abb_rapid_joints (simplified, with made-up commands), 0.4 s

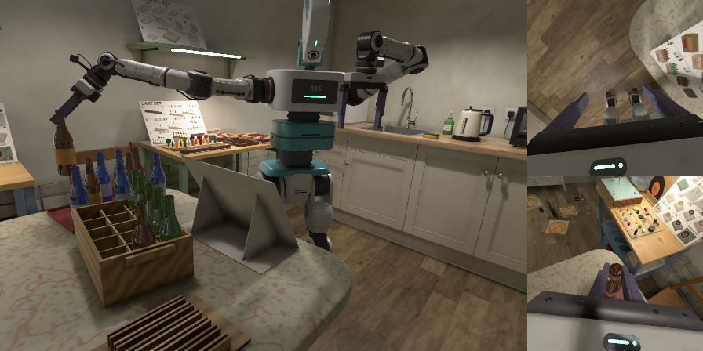R joints 93 47 77 64 109 59 -24, 162 -944 1110, 0 -70 -71, -100 0 0, 28. L joints 116 17 -94 87 -65 95 -109, 439 37 1129, 0 0 -100, 0 -100 0, 128. Torso joints 398. Base. Camera 1362 -558 1250, -92 27 -28, 27 96 4
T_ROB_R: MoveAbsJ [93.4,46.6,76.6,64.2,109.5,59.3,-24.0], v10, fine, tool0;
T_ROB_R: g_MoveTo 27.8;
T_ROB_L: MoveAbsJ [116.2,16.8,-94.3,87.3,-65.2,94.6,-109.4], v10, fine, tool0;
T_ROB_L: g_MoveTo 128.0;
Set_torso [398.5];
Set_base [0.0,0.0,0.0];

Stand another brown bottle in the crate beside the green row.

T_ROB_R: MoveAbsJ [100.9,41.2,68.5,68.1,109.9,66.7,-31.0], v300, fine, tool0;
T_ROB_R: g_MoveTo 0.1;
T_ROB_L: MoveAbsJ [116.2,16.9,-94.3,87.3,-65.2,94.5,-109.5], v10, fine, tool0;
Set_base [0.1,0.0,0.0];
